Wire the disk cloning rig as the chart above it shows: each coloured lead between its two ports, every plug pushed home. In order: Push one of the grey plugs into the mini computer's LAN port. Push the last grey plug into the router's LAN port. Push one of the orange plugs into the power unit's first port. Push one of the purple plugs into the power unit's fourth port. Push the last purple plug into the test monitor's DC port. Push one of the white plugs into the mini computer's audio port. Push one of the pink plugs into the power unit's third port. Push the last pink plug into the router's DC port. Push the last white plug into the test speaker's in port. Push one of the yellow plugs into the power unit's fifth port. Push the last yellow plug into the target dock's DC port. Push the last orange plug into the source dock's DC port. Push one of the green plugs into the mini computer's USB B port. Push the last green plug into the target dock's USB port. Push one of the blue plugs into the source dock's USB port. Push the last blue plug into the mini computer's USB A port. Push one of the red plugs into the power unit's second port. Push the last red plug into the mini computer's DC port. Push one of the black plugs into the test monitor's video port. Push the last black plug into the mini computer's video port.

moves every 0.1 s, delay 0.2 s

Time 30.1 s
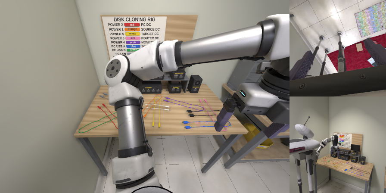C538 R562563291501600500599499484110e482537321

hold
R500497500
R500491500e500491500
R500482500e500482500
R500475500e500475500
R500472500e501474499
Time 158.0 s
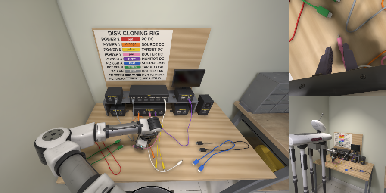C538 R484658332459590511524500597023e425587294

R500501501
R498507504
R496514506
R497519506
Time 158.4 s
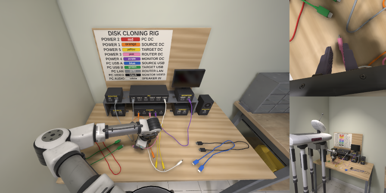C538 R483658332459591510524500597023e424587294

R498520503
R500517501
R500514500
hold
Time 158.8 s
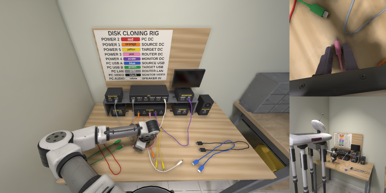C538 R482665334459591510524500597023e425590294

R500503500
hold
R500501500500500500477
hold
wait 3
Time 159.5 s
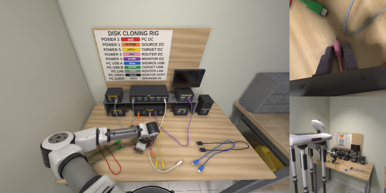C538 R482668334459590510524500597023e425592294

hold
hold
hold
hold
hold
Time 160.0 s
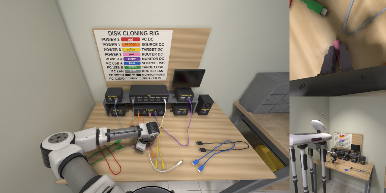C538 R482668334459591510524500597010e425592294

R499492501e499492500
R499480501500501500500e496485498
R495464502500504500500e492477492
R491454504500508500500e490470487
R483450508500515500500e484462475
R477451512500522500500
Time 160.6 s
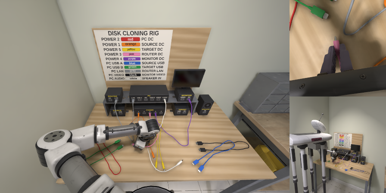C538 R482663334459591511525500597010e424587293

R471456515500527500500
R467462518500529500500
R464467522500529500500e485478449
R463471525501529500500e489485453
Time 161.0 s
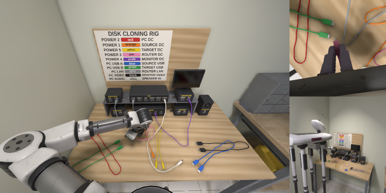C538 R473642339464591521551500586010e417574280

R462474528501530500500e492493459
R462478530501530500500e494500468
R463482533501530500500e496504478
R464486537501529501500e497508490
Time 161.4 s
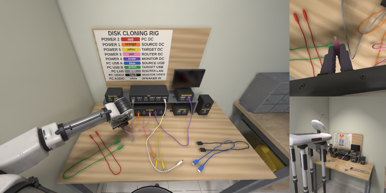C538 R460631347474591532578500563010e412567262

R466490542501529501500e499511504
R468494546500526501500e501511517
R474499550500520500500e504512530
R482503552501512500500e507510537
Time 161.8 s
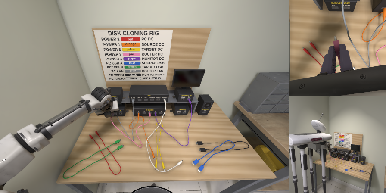C538 R444624363491591540597500522010e411569257

R491506544501506501500
R497507531
R500505516
R500502506500500500500
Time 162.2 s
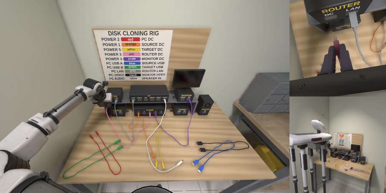C538 R436624382499591541600500502010e414573270

hold
hold
hold
hold
